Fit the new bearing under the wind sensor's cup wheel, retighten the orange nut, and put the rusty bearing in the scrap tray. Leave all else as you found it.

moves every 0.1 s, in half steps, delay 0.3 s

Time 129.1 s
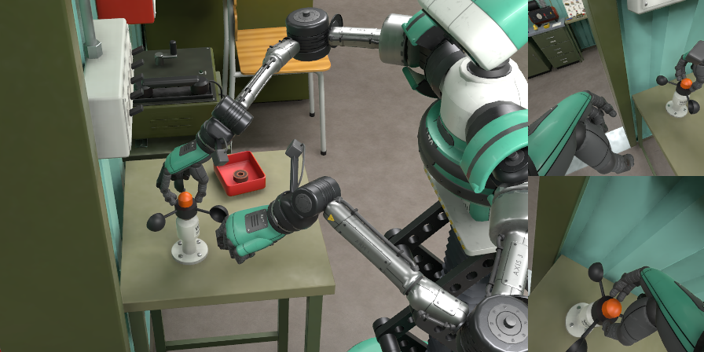C538 R457754558501600501400501494037t515521624i524573625m507573625r490540566l478539560e523700633 L489730499495591542599500511045t515494624i515413626m506456574r490460566l479460559e580711429

R497498500498406499500t500504500i500496500m500495500
R497500500497408497500
R498498499497422497500t500504500i500496500m500495500
R498498499497446500500t500503500i500497500
R501500498499490502500t501504500
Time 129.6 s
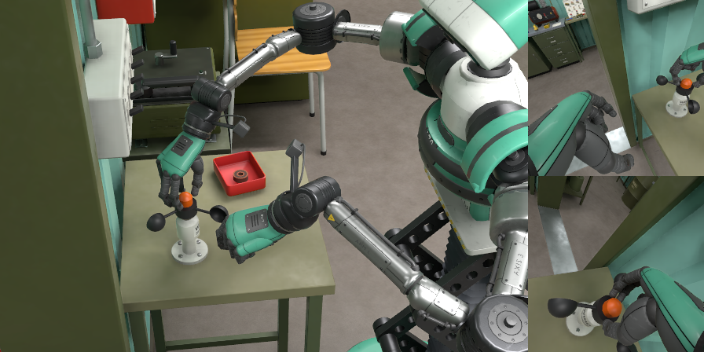C538 R456754558500600502438501421033t515522624i524571625m507570625r490540566l478539560e526700640 L489730499495591542599500511045t515494624i515413626m506456574r490460566l479460559e580711429

R502500501500540500500t502516496i499493498m499492497r500501498l501500498
R502500501502576501500t503527491i498488497m499487495r500500497l501500497
R501498498502590501500t502518495i499491498m499491497r500500497
R501498498500594503500t501513496i499493498m500493497r500500497l501500497
R500498500500602500500t502510497i499495499m500495498r500500497
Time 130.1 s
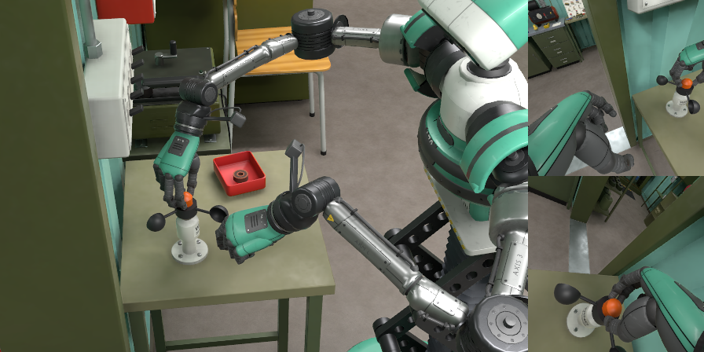C538 R456754558501600500448501415023t515528624i524566625m506565625r490540565l479539559e526702638 L489730499495591542599500511045t515494624i515413626m506456574r490460566l479460559e580711429

R500498500502610501500t503506499i499498500m500497499r500500497l500500498
R499498502502616501500t505504499i499499499m500497499r500500497l500500498
R500498500500620503500t506503500i499499500l500500498e466502420
R498498499502622501500t506502500m500499500r499501498l500501498
R501498496502622501500t504503500i500498500r500501500l500501499
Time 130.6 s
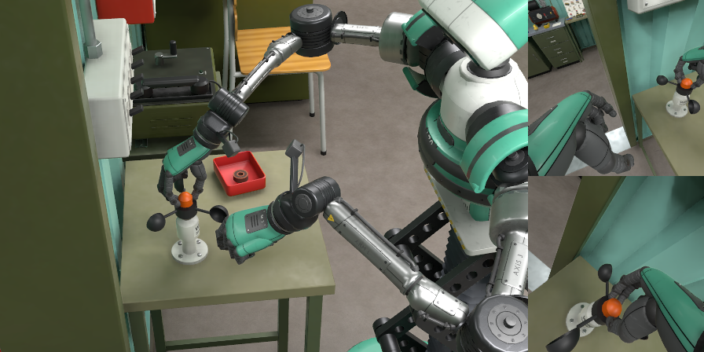C538 R457754558501600501401501484023t511528623i524566625m506565625r491540560l479539555e525700637 L489730499495591542599500511045t515494624i515413626m506456574r490460566l479460559e580711429

R500498494502612501500t502502499i500499499l500500501e480508389
R500500497503598500500t499501500i500501500m500501500r500499501
R501498498501558498500t500500499i500502500m500501500
R503500500501512498500t501500500i500503500m500502500
R502500501501466498500t500498500i500503500m500503500
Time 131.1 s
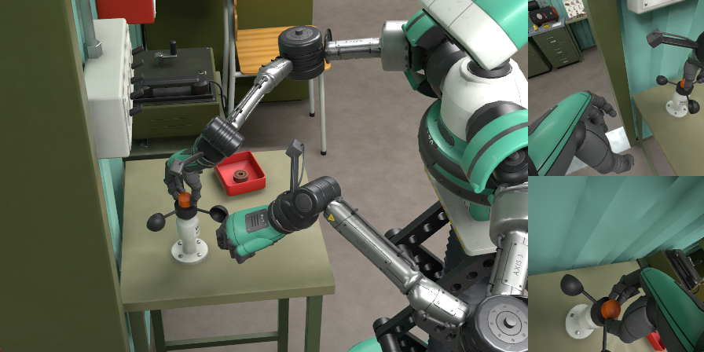C538 R456754558499600500433500574025t512525624i523566625m506565625r491541559l479540553e518702615 L489730499495591542599500511045t515494624i515413626m506456574r490460566l479460559e580711429

R500500503500438497500t500496500i500504500m500504500
R500500503498422499500t500497500i500502500e508488576
R500500500498418499500t503501500i500499500m500499500r500501507l500499506
R503500500500436500500t503507500i500493500m500495500
R503500500500460500500t502510500i500491500
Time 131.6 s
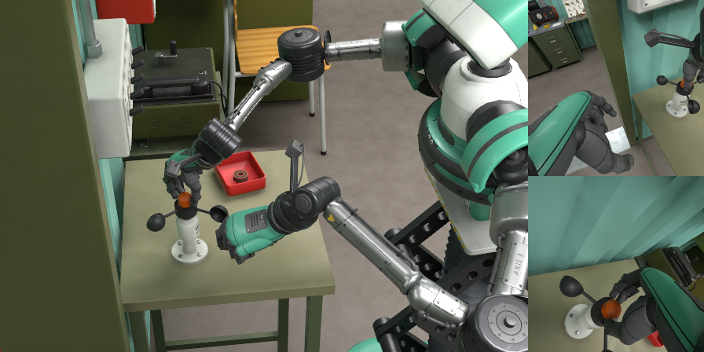C538 R456754558500600500420500561033t512522624i523571625m506570625r490540559l478540554e519701618 L489730499495591542599500511045t515494624i515413626m506456574r490460566l479460559e580711429

R501500498498482499500t501503500i500496500m500495500
R500500500498496499500t500497500i500502500m500495500
R500500500500504500500t501512497i499494498m500495498r500500499l501500499
R500500500500510500500t503528491i498486496m500489495r500500497l501500497
R501500498500520500500t503530489i498485495m499488494
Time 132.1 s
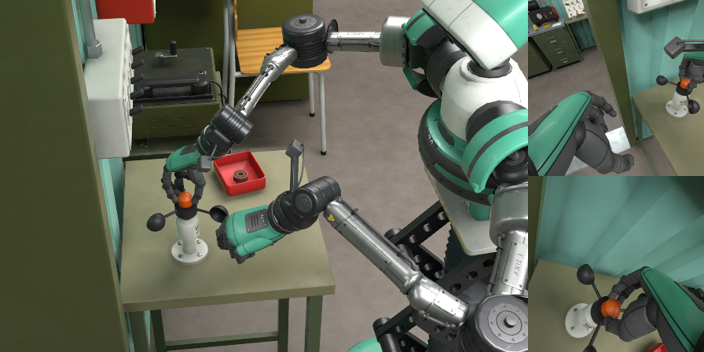C538 R457754558500600500405500532025t515526624i524567626m506565626r490541566l478539560e520700626 L489730499495591542599500511045t515494624i515413626m506456574r490460566l479460559e580711429

R500498500500532500500t503529489m499487494r500500497l501500497
R500500500500542500500t504530488i498484495m499486494r500500497l501501497
R500498500500548500500t506534486i497483495m500484493e490500457
R502498501502550501500t509537483i497481493m500482491r500500497l500500498
R503498503502548501500t512538482m499480490l500500498
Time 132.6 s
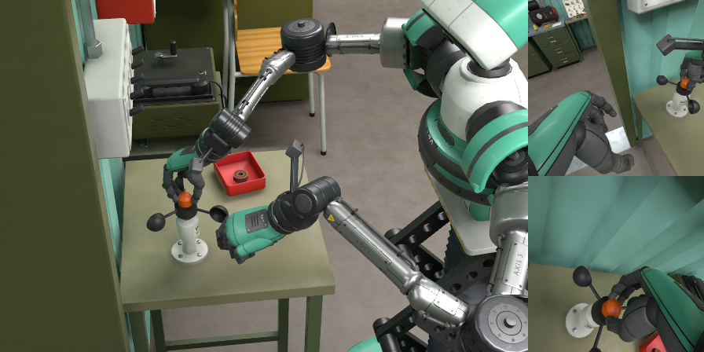C538 R457754558500600500413500550021t511529624i524564625m506564625r490540562l479539556e519701621 L489730498495591542599500511045t515494624i515413626m506456574r490460566l479460559e580711429

R503498503500546500500t514537484i497483494m498480491r500501497l500500498
R503498503500542500500t516534485i496484494m498481491l500501498
R503498503500534500500t517532487i496485495m499483492r499501498
R502498501500526500500t518529488i496487495m499485493r499501498l500501499
R502498501500516500500t519527490m499486494l500501499
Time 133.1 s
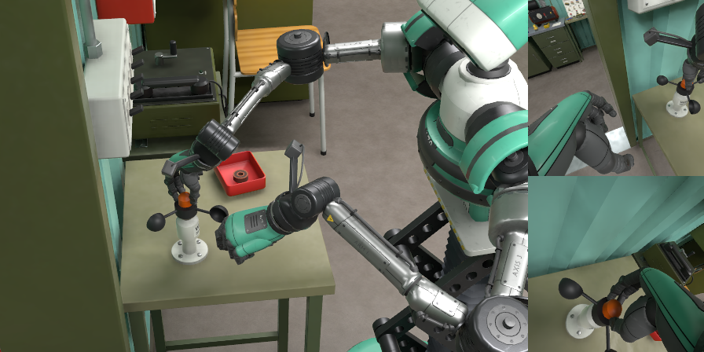C538 R456754558500600500437500577018t506530623i525563625m506565625r491541558l479540553e518702612 L489730498495591542599500511045t515494624i515413626m506456574r490460566l479460559e580711429

Rt520525491i496488496m499487495r500501499
Rr500501499
Rt521525491m499488495l500501500
Rt521524492
Rt521523492
hold
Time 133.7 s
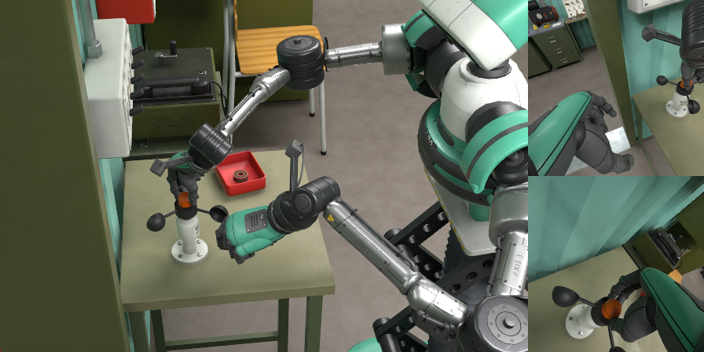C538 R457754558500600500448500586018t507530623i525564625m506564625r490543556l478542551e518703607 L489730499495591542599500511045t515494624i515413626m506456574r490460566l479460559e580711429

R500496500t520523492m500489496
hold
Rm500489495
R500496500500504500500m499489495
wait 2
R500496500500498500500t513514497i498492498m500494498
R500494500500494500500t502502500i500499500m500499500
R500494500500490500500t500499500i500501500m500501500
R501494498501490498500t500499500i500502500m500502500
R501494498501490498500t501499500i500502500m500502500e501490508
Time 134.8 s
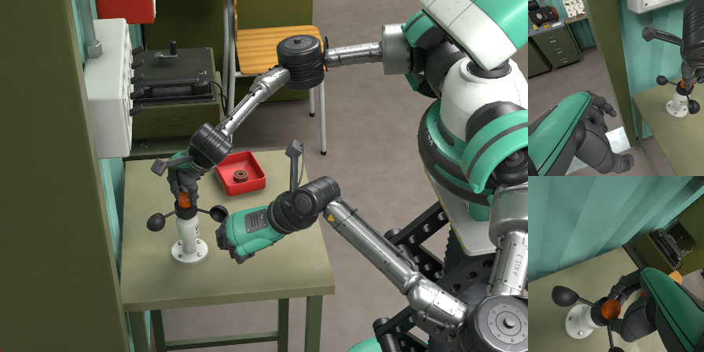C538 R457754558500600500447500585019t506529623i525564625m506563625r490543556l478542551e518703608 L489730499495591542599500511045t515494624i515413626m506456574r490460566l479460559e580711429

R500492500500490500500t501498500i500502500m500502500
R500480500t504492500i499507500m500507500r500499502l500499502
R503466503500496500500t507487501i499512500m501512500r500499504
R507454504t506486501i499514500m501515500r500497505l501498505
R513452506497496503500t504491501m501510500r500499506l501499503
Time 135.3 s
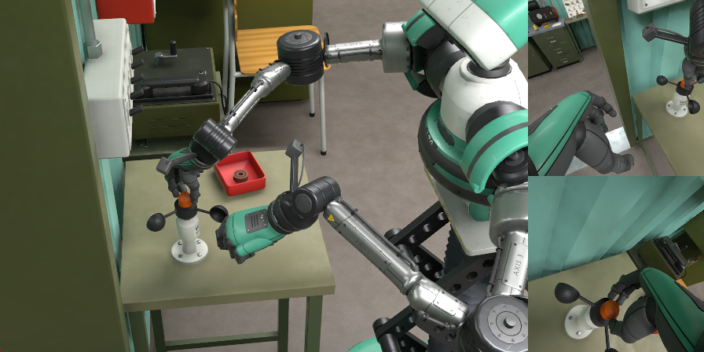C538 R456752558500600500439499580026t506526623i525567626m505567625r490543556l478542551e517701610 L489730499495591542599500511045t515494624i515413626m506456574r490460566l479460559e580711429

R529458512498494506500t502496500l501498504
R545466521498492511500m500501500r500501503e508474560
R566464531497486519500t501500500r500500502l501499503e515452580
R580460539496482520500r500500502l500500502e524444593
R583462539494482519500e531446592
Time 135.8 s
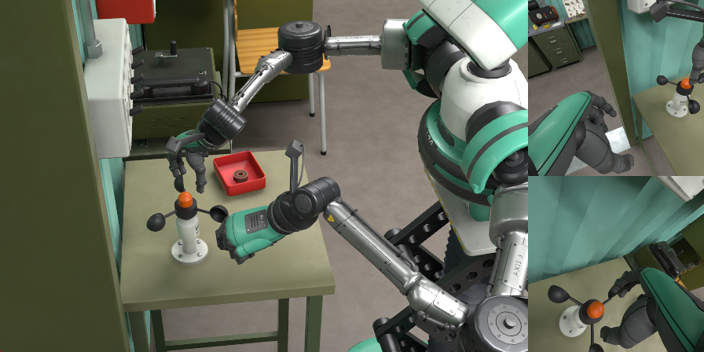C538 R460742560497600499437499577056t514512624i524582626m507582625r490541563l479539557e518698615 L489730498495591542599500511045t515494624i515413626m506456574r490460566l479460559e580711429

R576468535497486516500e530460572
R557474526498490511500e525476551
R538482517499494504500e516490530
R519492509
R506496502500500500500
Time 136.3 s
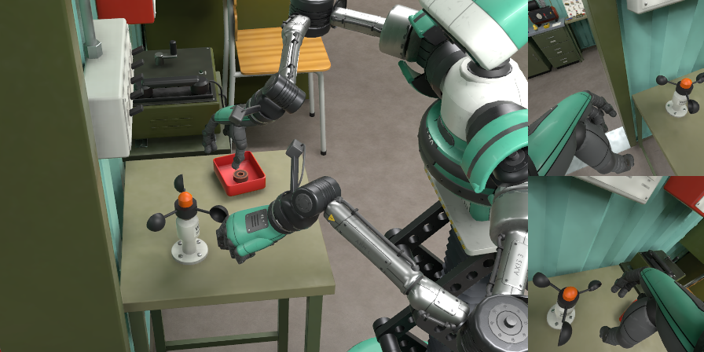C538 R478733568480598494428489568056t514512625i524582626m506582625r490541566l478539559e524687635 L489730499495591542599500511045t515494624i515413626m506456574r490460566l479460559e580711429

hold
hold
hold
hold
hold
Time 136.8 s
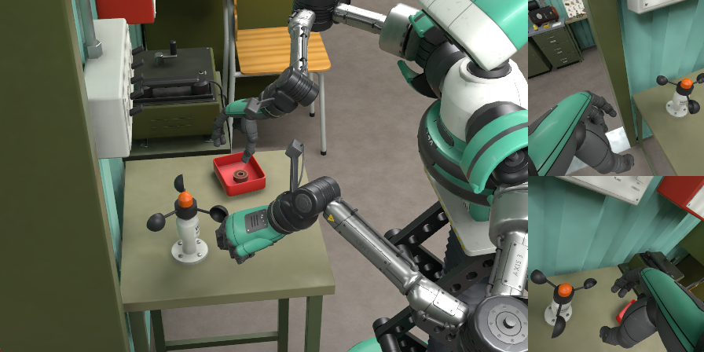C538 R482731570478597493427488567056t514512625i524582626m506582625r490541566l478539559e526685639 L489730499495591542599500511045t515494624i515413626m506456574r490460566l479460559e580711429

hold
hold
hold
hold
hold
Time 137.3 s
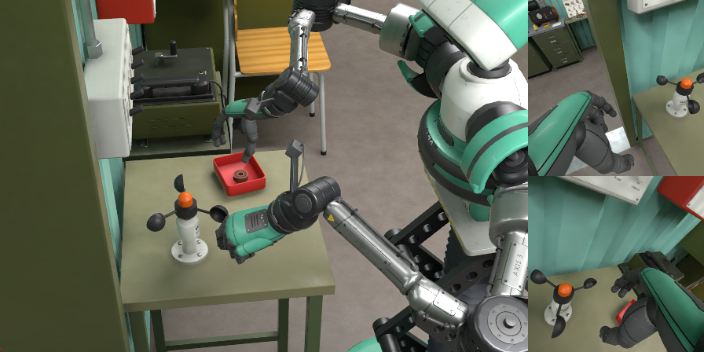C538 R482731570479597493427489567056t514512625i524582626m506582625r490541566l478539559e526685639 L489730499495591542599500511045t515494624i515413626m506456574r490460566l479460559e580711429

done
